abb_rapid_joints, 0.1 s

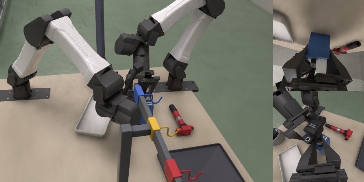R joints 43 36 84 57 32 88, 257 110 118, -55 64 -54, 72 69 7, 21. L joints 75 -25 146 40 132 63, 193 123 50, 70 -7 -71, 9 100 -1, 61. Camera 980 -92 685, -78 20 -59, 19 98 7
T_ROB_R: MoveAbsJ [42.7,36.3,83.9,57.2,32.5,88.3], vmax, fine, tool0;
T_ROB_R: g_MoveTo 21.2;
T_ROB_L: MoveAbsJ [75.3,-24.9,145.5,40.5,131.5,63.2], vmax, fine, tool0;
T_ROB_L: g_MoveTo 60.5;

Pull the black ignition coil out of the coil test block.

T_ROB_R: MoveAbsJ [42.8,36.2,83.4,58.2,32.4,86.8], vmax, fine, tool0;
T_ROB_R: g_MoveTo 11.0;
T_ROB_L: MoveAbsJ [75.5,-24.8,145.6,40.5,131.5,63.5], vmax, fine, tool0;
T_ROB_L: g_MoveTo 50.5;
